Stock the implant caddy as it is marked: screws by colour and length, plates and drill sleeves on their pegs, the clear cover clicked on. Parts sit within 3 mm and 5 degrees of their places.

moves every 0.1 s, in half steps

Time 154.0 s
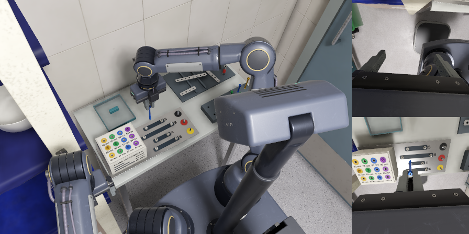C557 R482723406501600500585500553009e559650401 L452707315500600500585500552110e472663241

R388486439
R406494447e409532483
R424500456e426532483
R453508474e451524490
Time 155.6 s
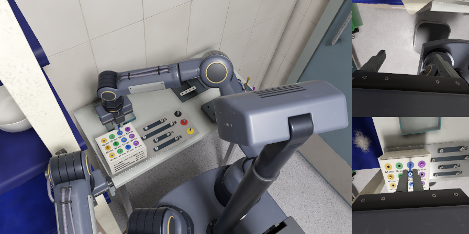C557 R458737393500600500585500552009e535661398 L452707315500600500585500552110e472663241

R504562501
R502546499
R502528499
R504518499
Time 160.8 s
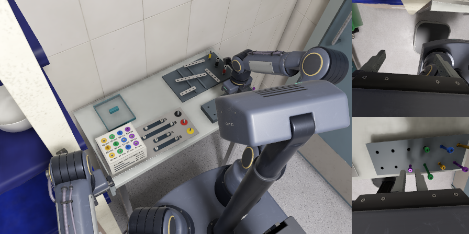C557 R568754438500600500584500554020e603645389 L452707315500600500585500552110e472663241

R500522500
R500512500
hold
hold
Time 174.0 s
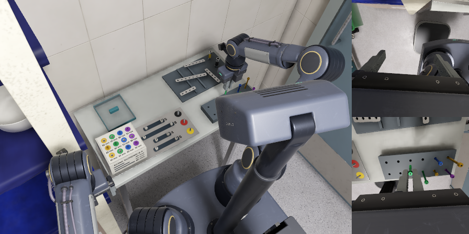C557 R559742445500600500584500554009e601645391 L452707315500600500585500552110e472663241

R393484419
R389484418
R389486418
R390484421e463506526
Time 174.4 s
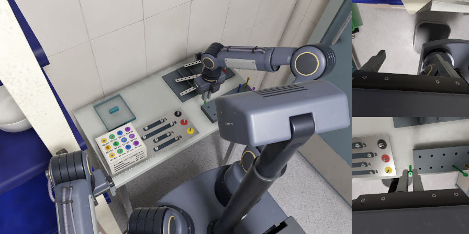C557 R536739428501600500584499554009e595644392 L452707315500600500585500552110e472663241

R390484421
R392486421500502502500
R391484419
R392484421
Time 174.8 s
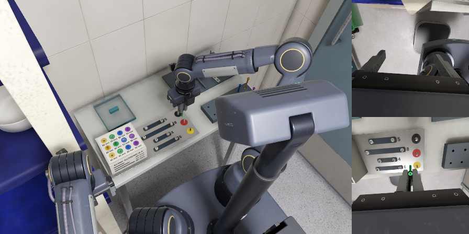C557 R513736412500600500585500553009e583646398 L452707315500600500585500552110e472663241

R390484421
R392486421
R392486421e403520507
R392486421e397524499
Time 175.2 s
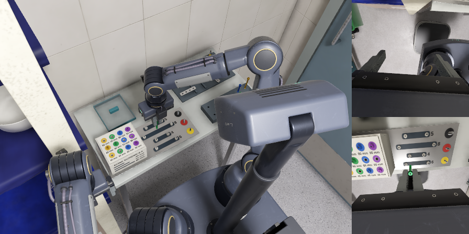C557 R489733395501600500585499553009e563649400 L452707315500600500585500552110e472663241

R392488421e396526486
R396492422500502502500e397526474
R410498432e408526471
R425502444e422526472
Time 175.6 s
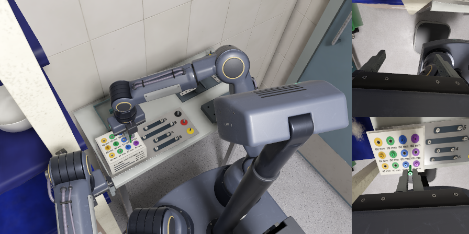C557 R467732379501600500585499552009e542655396 L452707315500600500585500552110e472663241

R452510463
R478514482
R495510495
hold
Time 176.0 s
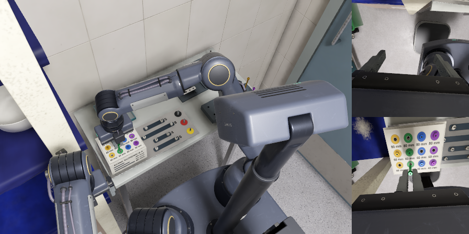C557 R460734374500600500585500552009e534658393 L452707315500600500585500552110e472663241

hold
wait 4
R504498501
hold
hold
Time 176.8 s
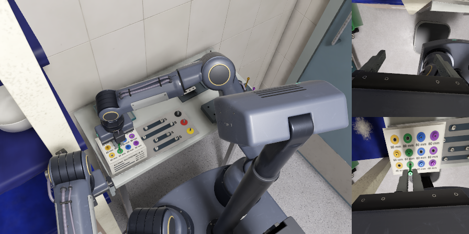C557 R460734374500600500585500552009e535658394 L452707315500600500585500552110e472663241

hold
R502500499
R502504499
R502512499
R502520499
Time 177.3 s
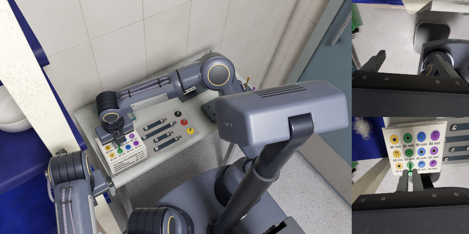C557 R460736374500600500585500552009e534658394 L452707315500600500585500552110e472663241

R502528499
R502536499
R502538500
R504534499
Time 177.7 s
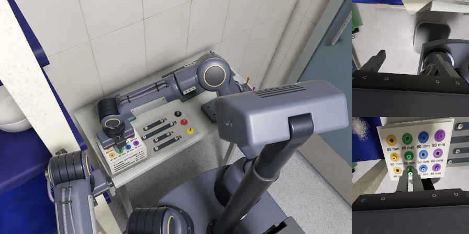C557 R460744374500600500585500552009e532660394 L452707315500600500585500552110e472663241

R502524499
R502514500
R502506500
hold
R504502499
hold
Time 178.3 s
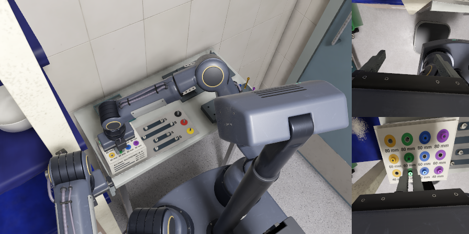C557 R460746374500600500585500552009e531661395 L452707315500600500585500552110e472663241

R504502499500500500511
hold
hold
hold
R502496500
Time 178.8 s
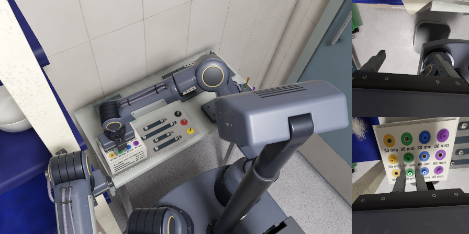C557 R461747374500600500585500552020e531661395 L452707315500600500585500552110e472663241

R504484501
R509472504
R533468517
R560476534
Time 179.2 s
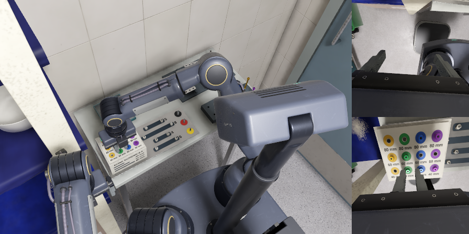C557 R463742376500600500585500552020e535658395 L452707315500600500585500552110e472663241

R588486553e582472533
R609492565e601470534
R621496570500498498500e611470526
R619498567
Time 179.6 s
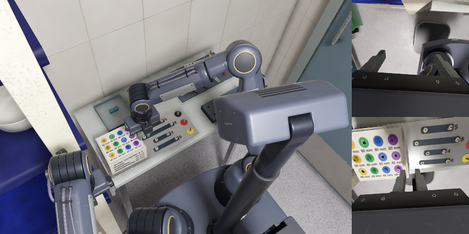C557 R484740388500600500585500553020e555652401 L452707315500600500585500552110e472663241

R617498569
R618498571
R619498569
R619498569
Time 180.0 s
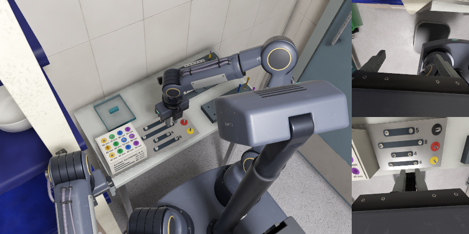C557 R509740403500600500585500553020e579646399 L452707315500600500585500552110e472663241

R617498569
R620498572
R617498569
R620498572
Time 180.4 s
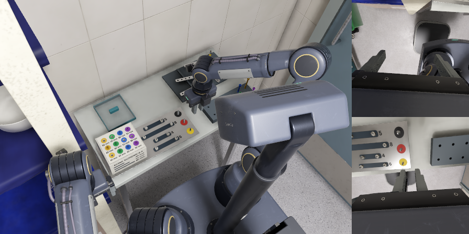C557 R530740416500600500585500553020e595643389 L452707315500600500585500552110e472663241

R619498569500498500500
R615498568
R616498571
R616500571
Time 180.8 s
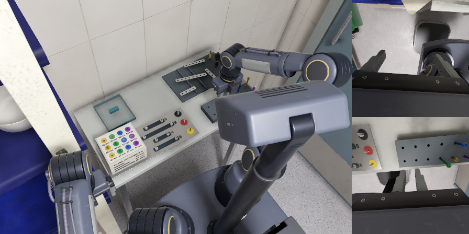C557 R558740432499600499585501553020e602641381 L452707315500600500585500552110e472663241

R599502558
R583506548
R552512532
R527516517
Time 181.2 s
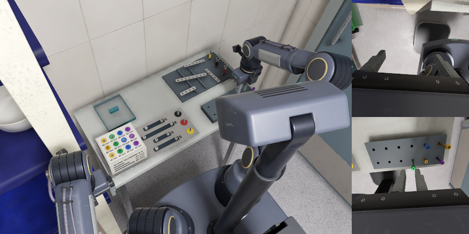C557 R575741443499600499584501554020e603642382 L452707315500600500585500552110e472663241

R509510504
hold
hold
hold
R500500500
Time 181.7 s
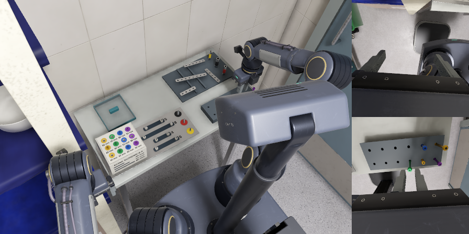C557 R576743443500600500584500554020e604643383 L452707315500600500585500552110e472663241

hold
R498500500
hold
R498500500
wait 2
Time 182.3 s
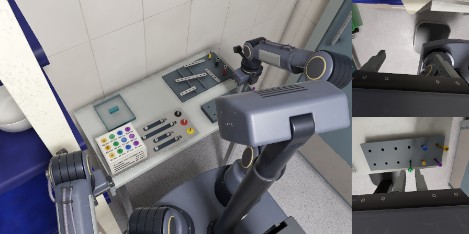C557 R576743443500600500584500554020e603643383 L452707315500600500585500552110e472663241

R500506498e507504506
R500514498
R500518498
R500514498
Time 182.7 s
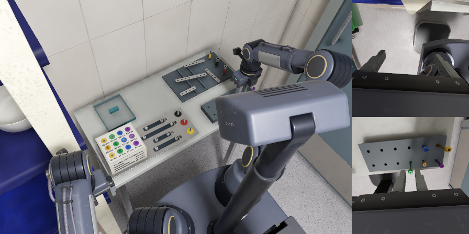C557 R576746443500600500584500554020e604643385 L452707315500600500585500552110e472663241

R500510498
R500508500
hold
hold
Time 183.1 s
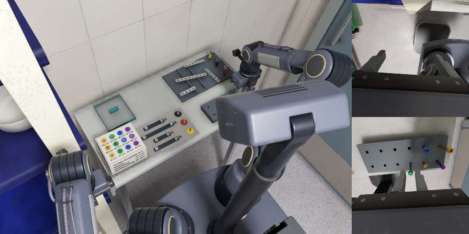C557 R576747443500600500584500554020e604644386 L452707315500600500585500552110e472663241

hold
R502500499500500498480
hold
hold
hold
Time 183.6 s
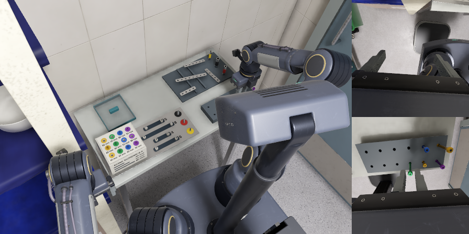C557 R576747443501600500584500554013e604644386 L452707315500600500585500552110e472663241

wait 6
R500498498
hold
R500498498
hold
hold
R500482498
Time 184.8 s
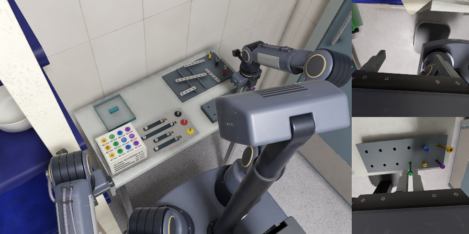C557 R576747443501600500584500554009e604644386 L452707315500600500585500552110e472663241

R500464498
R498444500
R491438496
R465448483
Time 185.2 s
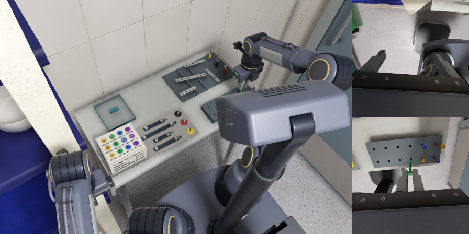C557 R575736443501600500584500554010e604642380 L452707315500600500585500552110e472663241

R436464469
R406476458
R383482448
R377486446500500502500
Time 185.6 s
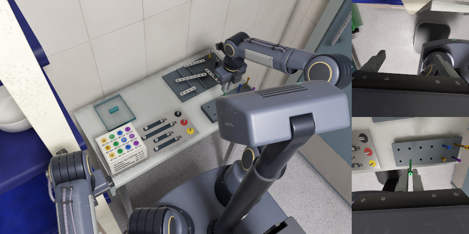C557 R557731435501600500584499554009e602641380 L452707315500600500585500552110e472663241

R372486443
R376486444
R376486444
R374486443e445518560
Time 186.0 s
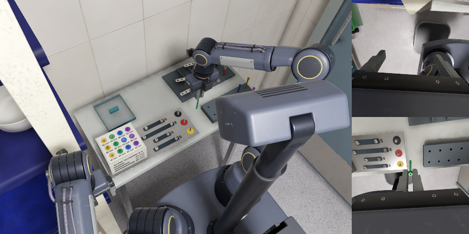C557 R527728422501600500584499554009e595643389 L452707315500600500585500552110e472663241

R376486444
R376484444500502502500
R374484443
R376486444
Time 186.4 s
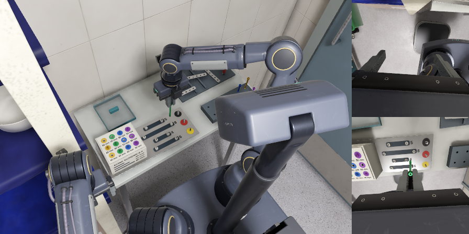C557 R501725410501600500585500553009e579647399 L452707315500600500585500552110e472663241

R376486444
R374484443e385530512
R374486443e384534502
R376488444e382536487
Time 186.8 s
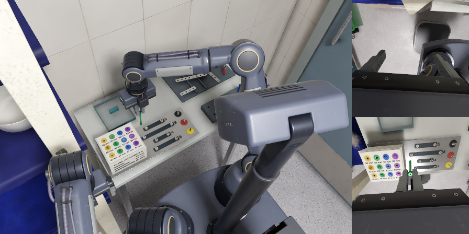C557 R474722399501600500585500553009e555653402 L452707315500600500585500552110e472663241

R382490445e385538473
R399496452e401538469
R417502460e417536469
R448510477
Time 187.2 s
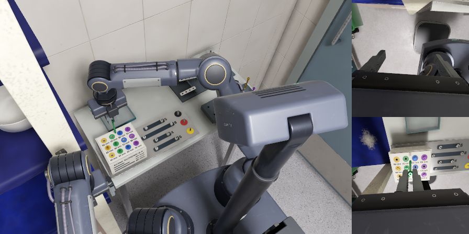C557 R455722390501600500585499553009e533661396 L452707315500600500585500552110e472663241

R474516487
R493512496
hold
R502498500500502500500
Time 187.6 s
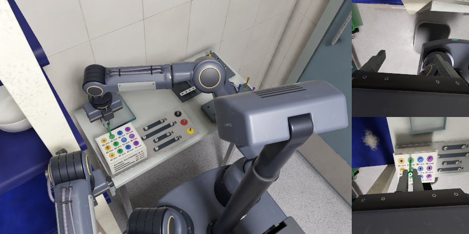C557 R451724388500600500585500553009e529663395 L452707315500600500585500552110e472663241

hold
R504498499
hold
hold
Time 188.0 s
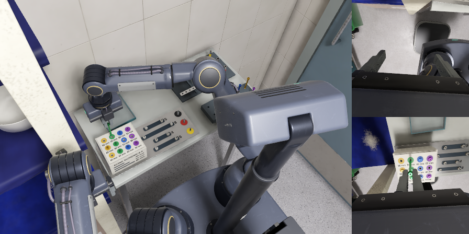C557 R451724388500600500585500552009e529663395 L452707315500600500585500552110e472663241

R502500500498500500500
R502504500
R504512499498500500500
R504520499
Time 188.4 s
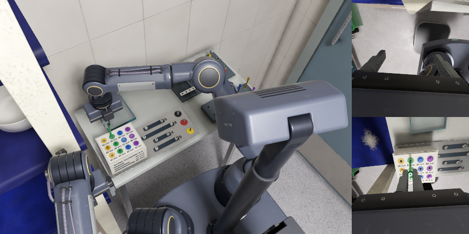C557 R451726389501600499585500552009e529663395 L452707315500600500585500552110e472663241

R504532499
R502546499
R502562499
R502568500
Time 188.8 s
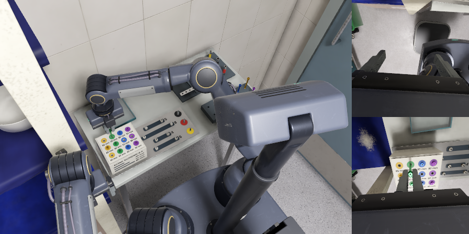C557 R451737388501600499585500552009e528666397 L452707315500600500585500552110e472663241

R502560500
R502546499
R504528499
R502516499
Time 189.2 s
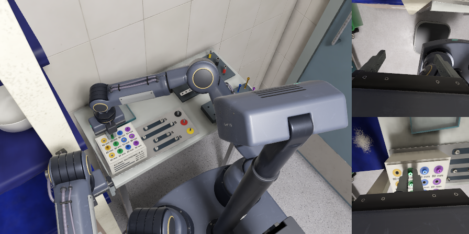C557 R451746389501600499585500552009e527668398 L452707315500600500585500552110e472663241

R502508499
R502502499
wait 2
R502500499500498500511
hold
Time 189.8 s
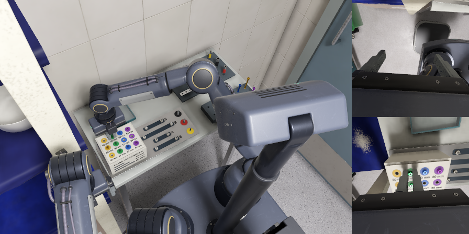C557 R451746389501600499585500553009e526669398 L452707315500600500585500552110e472663241

hold
hold
hold
hold
R504492501
